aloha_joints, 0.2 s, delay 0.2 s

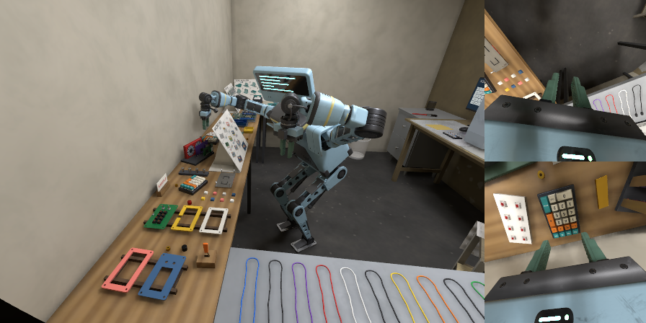R joints 143 61 -92 80 -88 101 -130, 576 -471 130, 6 -4 -100, 53 85 -1, 60. L joints 19 121 41 104 125 -101 53, 433 383 252, -1 0 -100, -34 94 0, 26. Torso joints 239. Base. Camera 912 1080 645, -33 -82 -46, -93 38 -1
[0.338, 2.117, 0.716, 1.817, 2.176, -1.758, 0.932, 0.23, 2.497, 1.070, -1.611, 1.389, -1.537, 1.755, -2.266, 0.55, 0.239, 0.000, 0.000, 0.000]

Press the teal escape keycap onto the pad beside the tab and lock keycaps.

[0.338, 2.117, 0.716, 1.817, 2.177, -1.758, 0.932, 0.23, 2.514, 1.072, -1.596, 1.364, -1.483, 1.834, -2.281, 0.55, 0.239, 0.000, 0.000, 0.000]
